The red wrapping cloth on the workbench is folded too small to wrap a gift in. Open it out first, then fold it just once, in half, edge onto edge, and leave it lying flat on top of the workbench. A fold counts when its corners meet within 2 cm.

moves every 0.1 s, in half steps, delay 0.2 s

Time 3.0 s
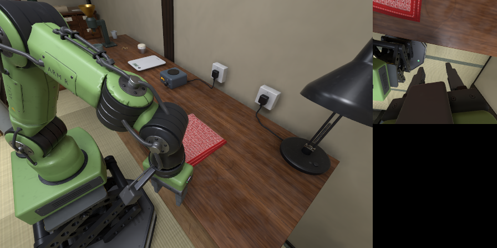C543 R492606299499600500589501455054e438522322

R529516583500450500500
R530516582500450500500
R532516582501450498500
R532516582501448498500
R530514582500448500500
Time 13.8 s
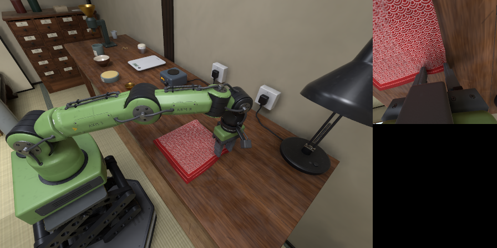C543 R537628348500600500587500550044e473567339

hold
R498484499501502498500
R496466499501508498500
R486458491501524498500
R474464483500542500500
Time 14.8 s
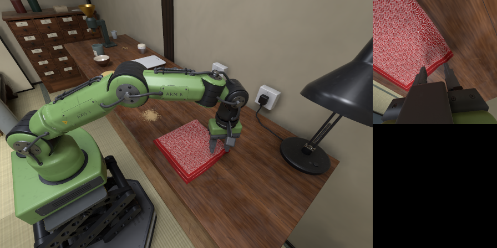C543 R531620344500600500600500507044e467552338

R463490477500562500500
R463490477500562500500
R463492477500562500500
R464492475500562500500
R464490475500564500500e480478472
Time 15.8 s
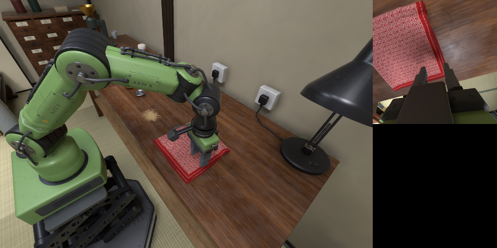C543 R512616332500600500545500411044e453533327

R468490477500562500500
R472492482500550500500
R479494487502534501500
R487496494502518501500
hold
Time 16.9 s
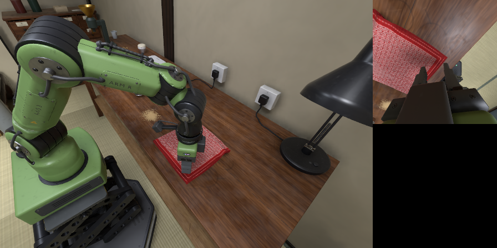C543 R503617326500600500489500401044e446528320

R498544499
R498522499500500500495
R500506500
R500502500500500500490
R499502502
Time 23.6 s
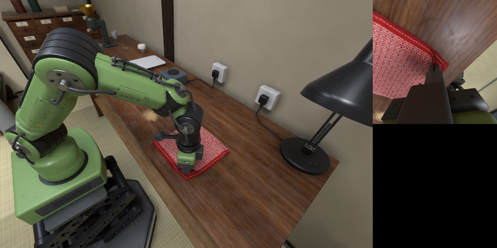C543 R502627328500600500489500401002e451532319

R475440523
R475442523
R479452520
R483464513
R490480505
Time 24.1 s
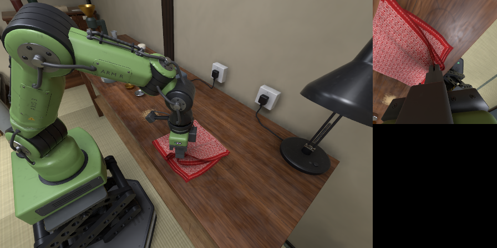C543 R497613334500600500489500401002e442524323

R496492501
hold
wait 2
R492496506498494499500
R485492514495488496500
R473488525492482493500e477484513
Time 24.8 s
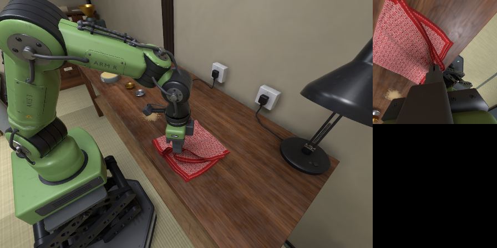C543 R495610335500600500489500401002e439522324

R463486536490474492500
R457484541488470492500
R454484544486468491500
R453482546486466491500
R453482546486466491500
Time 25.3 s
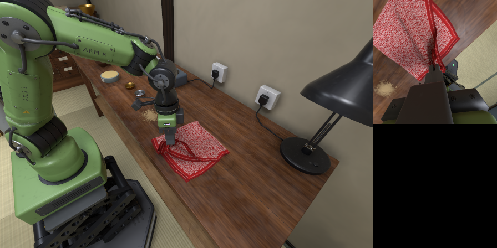C543 R488607343506600493508493401002e431517329

R453484546486466491500
R455488546486466491500
R457494547486466491500
R459500548488466492500
R461506548488468492500
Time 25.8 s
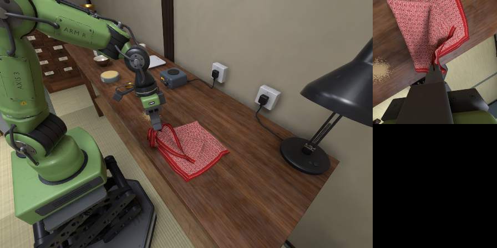C543 R476604355518597484537478410002e419513336

R461510548486468491500
R460512550486466491500
R460512550486466491500
R460514550486466491500
R462518551488466492500
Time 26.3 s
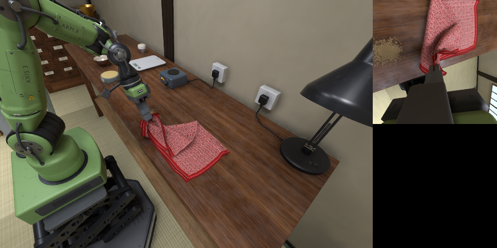C543 R465606369532592479560463429002e416512343

R462528553488466492500
R463536553486468491500
R463544553486468491500e532538580
R466548552488468492500e525544584
R465544543490472492500e512544580
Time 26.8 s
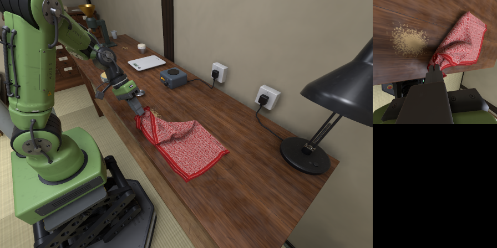C543 R455612383546587480574450455002e421517356

R465538535492480493500
R472526520495488496500
R482514509498496499528
R491504501
R496500499502500501500
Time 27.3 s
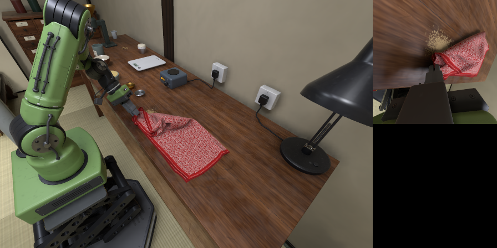C543 R447623394555582483578442477002e424527375

hold
hold
hold
hold
hold
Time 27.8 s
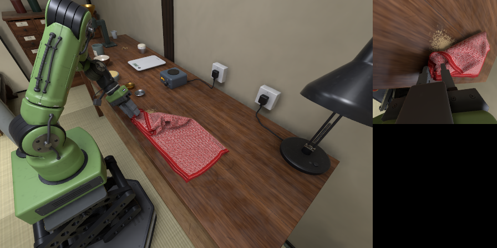C543 R446624394555582484579443477030e423528376

hold
hold
R501498496
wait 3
R489498501
R475498504
R459498510
R449496513
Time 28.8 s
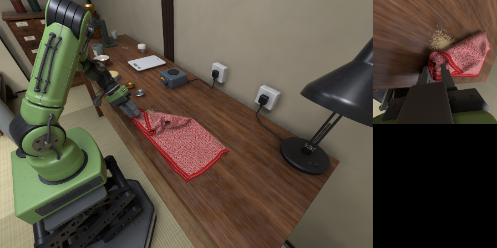C543 R445624394555582484579443477030e423528376

R447494514
R453488510
R474468502501502503500
R498448493502502507511
R519454481508506515500
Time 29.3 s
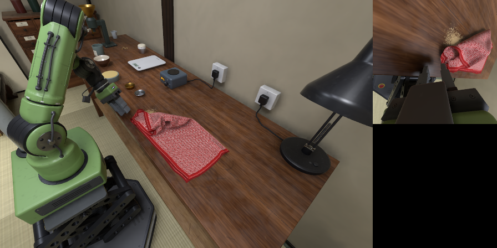C543 R433623398555582484579443477030e416528380

R533470471511512523500
R539482464511516529500
R540488463513516532500e520472408
R537488464515516530500e512476413
R538488462515516530500
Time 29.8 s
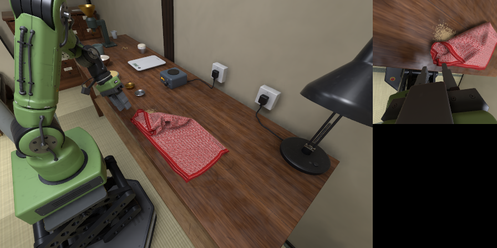C543 R438614393540590486584457467041e418518361

R540488463515516530500
R540488463515516530500
R544488458514516528500
R546490450511516523500
R553496435506518515500
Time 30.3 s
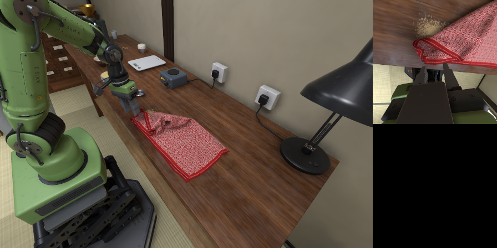C543 R448612384512599495586487450041e420513342

R562498421502520507500
R566500414501520503500
R567502411500520500500
R566502410498518499500
R567500411499518497500
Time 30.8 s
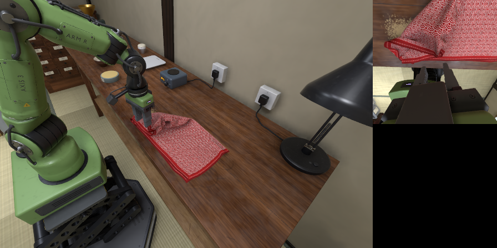C543 R463611366499600500577501436041e423514333

R567500411501520498500e531516464
R567502411500520500500e538520462
R567502413498518499500e538522466
R564502416498518499500
R550500430500516500500
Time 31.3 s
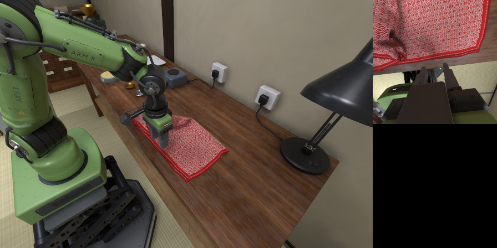C543 R481612343499600501565501424041e431517324

R535500451501510498500
R517498474499506497500
hold
hold
R499498502
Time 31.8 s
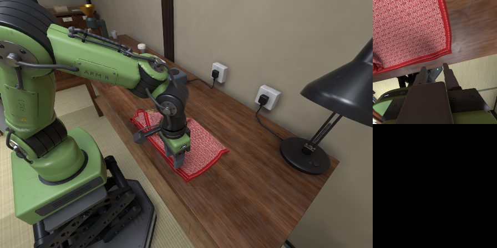C543 R493612327500600500555501417041e438522319

R497498503500498500500
R490498511500492500500
R479498525500486500500
R462498546500476500500
R447498565500466500500
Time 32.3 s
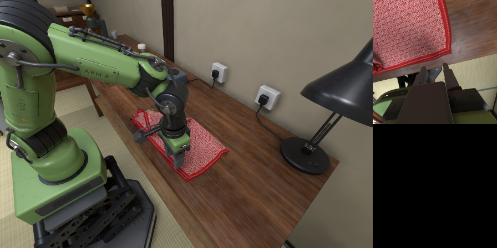C543 R492612328500600500557500418041e437522319

R437498576500458500500
R433498581500456500500
R431498582500454500500
R431500582502454501500
R433500583502454501500
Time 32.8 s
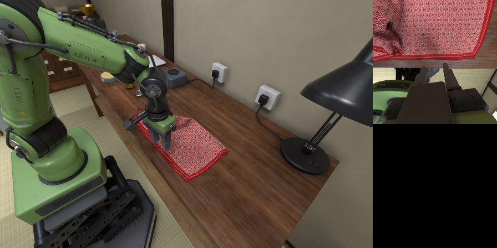C543 R479612345500600500580500440041e429517326

R433498583500456500500e482494523
R432498585500456500500
R433500581501456503500
R436500578501456503500
R441498569500460500500
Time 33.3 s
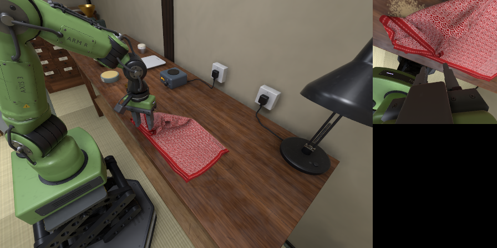C543 R461613368501600500597499478041e423514334

R455498553500470500500
R472498535502482501500
R487498515502492501500
hold
hold
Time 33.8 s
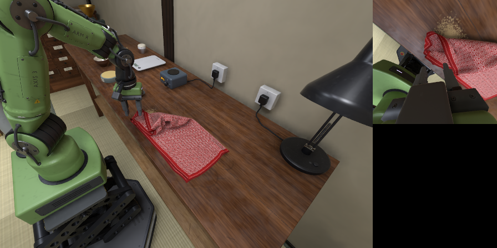C543 R448613384500600500600500509041e423514340

R501498498
R503498499500502500507
R506500494500510500500
R513500487500524500500
R523502480500538500500
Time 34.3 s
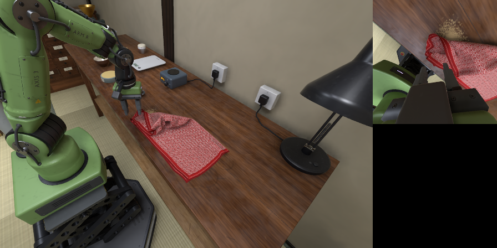C543 R448613385500600500600500509041e423514340

R531502477500550500500
R534502473500556500500
R532502473502556501500
R532504473502556501500
R533504475500556500500e519506487
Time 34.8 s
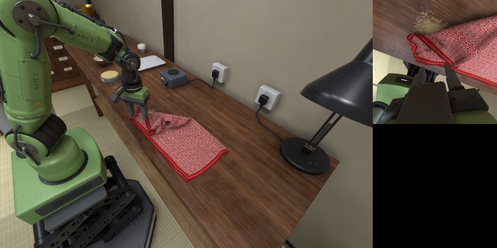C543 R455614379500600500595500468048e425515339

R533502475498556499500e521508488
R534504473500556500500
R534506473501554498500
R532514475501550498500
R525534481500534500500
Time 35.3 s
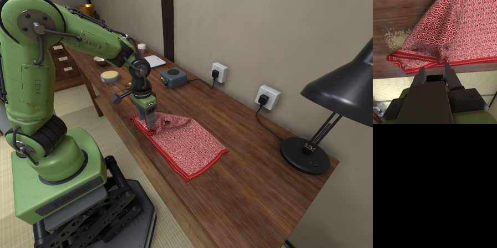C543 R464616373499600500566501425048e430517335

R521550486500518500500
R513544492
R504528495500502500490
R498512499
R497502501501500498480
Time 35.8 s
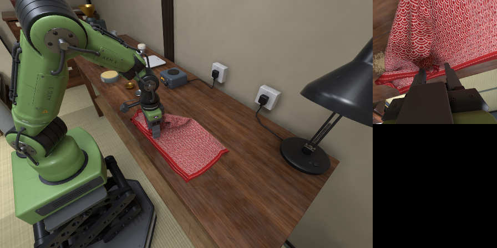C543 R470625369500600500548500412048e439522334

R497498503
R495496503500500500471
R497498503
R497498501500500500491
R498498499500500500491
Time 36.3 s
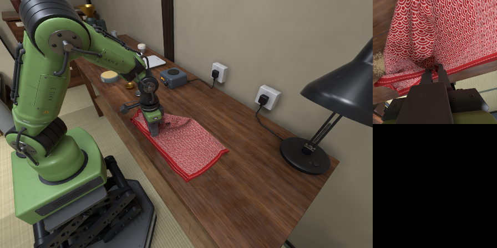C543 R469626370500600500548500412019e440522335

R498496499500500500495
hold
hold
hold
hold
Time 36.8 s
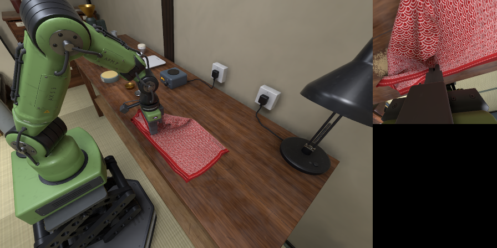C543 R469626370500600500548500412002e440522335

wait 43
R500496500
R501486511
R503472524
R502460539
R503454547
R503456543
R502464532
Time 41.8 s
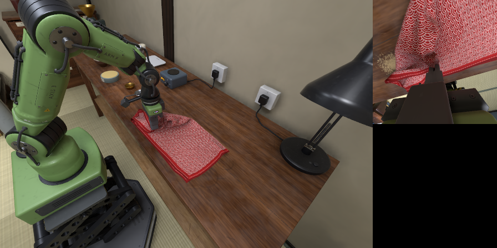C543 R469622375500600500548500412002e438522337

R501480515
R501492504
hold
hold
hold
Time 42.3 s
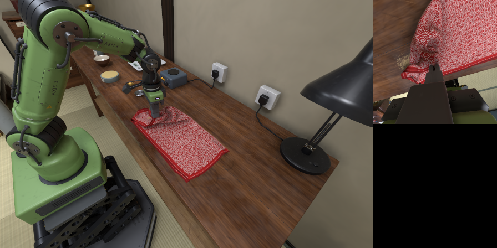C543 R470614383500600500548500412002e437521341

hold
R500496506500506500500
R500494519500514500500
R501490536500526500500
R500486551500536500500
R501486559501544498500
R503488562501546498500
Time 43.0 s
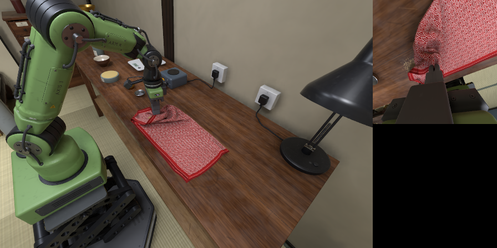C543 R470613388500600500535500406002e438522343

R503492562502548501500
R503498562502548501500
R505506563500546500500
R505512563500546500500
R506516563501548498500
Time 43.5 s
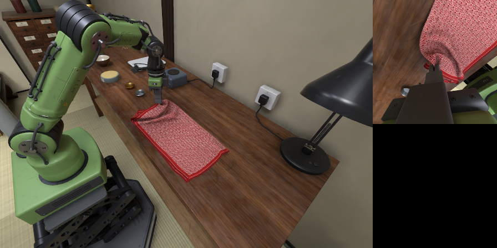C543 R471612405500600500492500400002e442528355

R506522563501546498500
R510532564501544498500
R514538559500540500500
R512534546500530500500
R509522530503520499500
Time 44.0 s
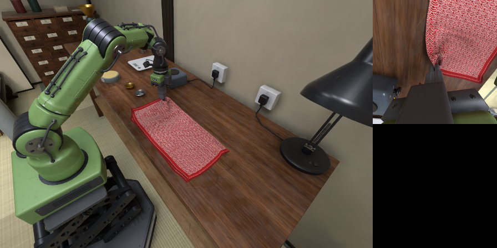C543 R474619423500600500452499412002e444539373

R504510512503510499500
hold
R501498498
R501496498501500498500
hold
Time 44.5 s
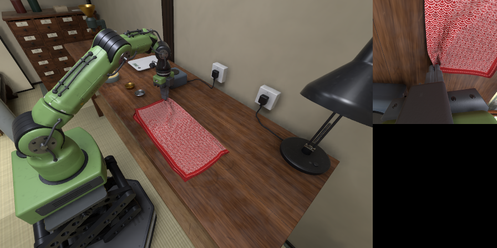C543 R475623428500600500441500419002e444547381

hold
hold
R501502498
R500508500
R500512500
R502514501
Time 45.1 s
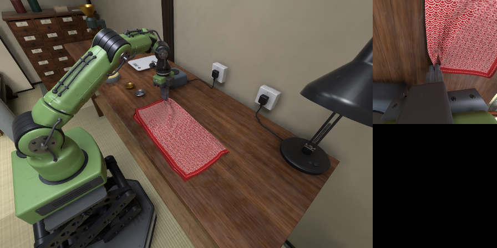C543 R476624428500600500441500419002e444547381

R502512501
R502510501500500500518
hold
hold
hold
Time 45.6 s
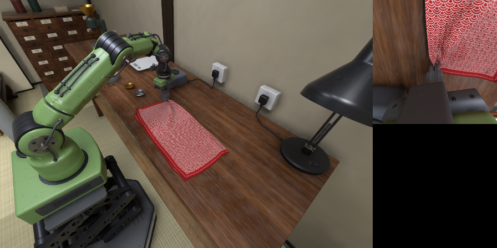C543 R476627429500600500441500419002e445549382

hold
hold
hold
hold
R506498506
R512496515
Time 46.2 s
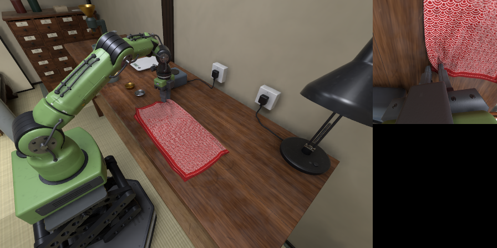C543 R476628429500600500441500419020e445549382

R513480519
R508460513500498500521
R497452497500488500500
R483456482500478500500
R475468475502472501500
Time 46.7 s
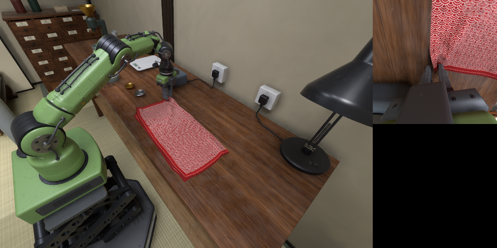C543 R478624433500600500441500419020e442552387

R470480475500466500500
R472488476500464500500
R470488475500462500500e504472468
R471488474500462500500
R471488474500464500500
